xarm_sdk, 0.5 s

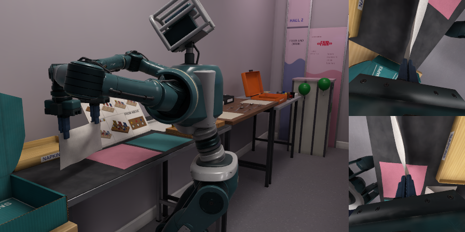R 387 94 1015, -1 0 -100, 100 -4 -1, 2. L 399 283 1003, 0 -1 -100, -100 5 0, 2. Base. Camera -197 1154 1263, 23 -95 -19, -97 -24 0
right.set_servo_cartesian([386.9, 93.9, 1015.5, -179.6, 0.0, 87.8])
right.set_gripper_position(14)
left.set_servo_cartesian([399.0, 283.0, 1003.2, 179.9, -0.3, -93.0])
left.set_gripper_position(15)
base.move(0.0, 0.0, 0.0)

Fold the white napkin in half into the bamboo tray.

right.set_servo_cartesian([386.8, 94.0, 1015.6, -179.6, 0.1, 87.8])
right.set_gripper_position(0)
left.set_servo_cartesian([398.8, 283.1, 1003.2, 180.0, -0.3, -92.9])
left.set_gripper_position(0)
base.move(2.0, -6.5, 0.7)
